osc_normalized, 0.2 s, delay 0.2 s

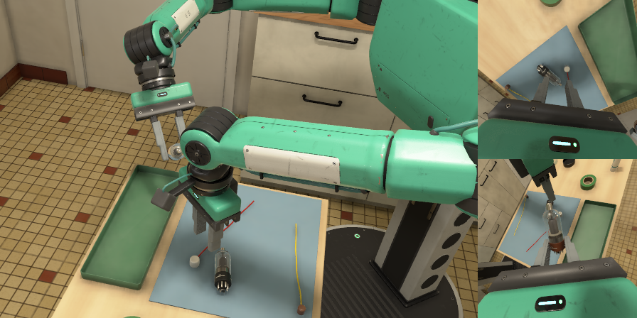R 665 -41 148, -1 69 -73, 99 -11 -11, 29. L 671 136 104, -1 0 -100, 17 -98 -1, 34. Camera 917 653 755, -38 -67 -64, -90 43 8

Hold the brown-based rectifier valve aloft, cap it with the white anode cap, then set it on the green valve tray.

[0.011, -0.002, 0.002, 0.057, -0.027, 0.023, 1.00, 0.010, -0.031, -0.028, 0.000, 0.000, 0.000, 0.44]
